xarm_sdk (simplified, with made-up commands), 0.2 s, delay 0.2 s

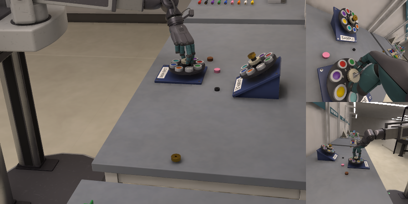R 670 15 73, 0 0 -100, 56 -83 0, 39, tips 15 17 122, 24 71 123, 6 71 123, -9 29 68, -18 31 61. Base. Camera 969 -1817 831, -21 87 -45, 98 20 -7
arm.set_servo_cartesian([670.3, 14.7, 73.3, 179.9, 0.3, 33.8])
arm.set_gripper_position(358)
arm.move_thumb(14.7, 16.8, 122.1)
arm.move_index(24.0, 71.1, 122.9)
arm.move_middle(6.1, 70.8, 122.8)
arm.move_ring(-8.5, 29.2, 68.4)
arm.move_little(-17.9, 30.7, 61.0)
base.move(0.0, 0.0, 0.0)

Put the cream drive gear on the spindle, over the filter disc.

arm.set_servo_cartesian([670.0, 14.9, 76.0, 179.9, 0.3, 33.6])
arm.set_gripper_position(426)
arm.move_thumb(14.7, 12.8, 122.1)
arm.move_index(24.0, 76.6, 122.9)
arm.move_middle(6.1, 76.3, 122.7)
arm.move_ring(-8.5, 29.2, 69.4)
arm.move_little(-17.3, 30.8, 61.7)
base.move(-0.1, 0.1, 0.0)
